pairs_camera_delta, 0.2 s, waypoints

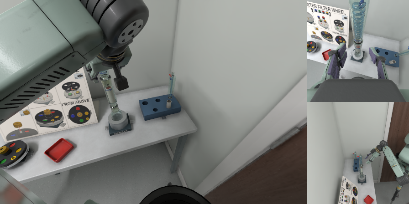R -145 -95 377, -39 9 92, 84 -37 39, 64. Camera 544, 0 -73 -68

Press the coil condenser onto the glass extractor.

position x=+1 y=+3 z=-1 rotation rx=-0.5 ry=+0.0 rz=+0.1
